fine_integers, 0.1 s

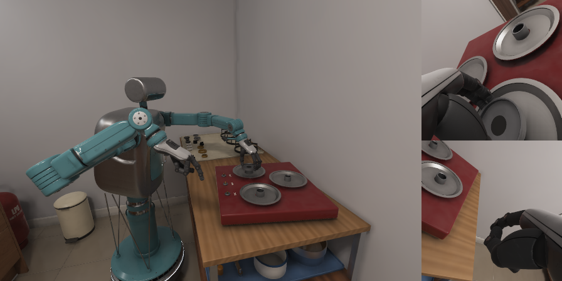R 403 -440 232, 0 0 -100, 99 -17 0, 0, tips 32 78 95, 29 110 121, 5 40 64. L 659 -54 99, 0 0 -100, -73 68 0, 70, tips 15 -4 125, 21 -88 126, 4 -88 126. Base. Camera 557 -1001 529, -9 95 -29, 100 8 -5
40281,-44002,23220,23960,20278,21,0,3240,7782,9479,2937,11044,12084,531,3990,6399,65898,-5411,9905,12469,-28817,-44,6955,1503,-369,12486,2139,-8817,12564,395,-8831,12557,0,0,0

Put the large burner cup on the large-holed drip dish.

40266,-43999,23229,23958,20278,25,0,3231,7777,9475,2929,11030,12089,528,3992,6389,65885,-5419,9818,12468,-28812,-46,5482,1502,-1170,12486,2139,-8317,12564,395,-8531,12457,-2,18,3
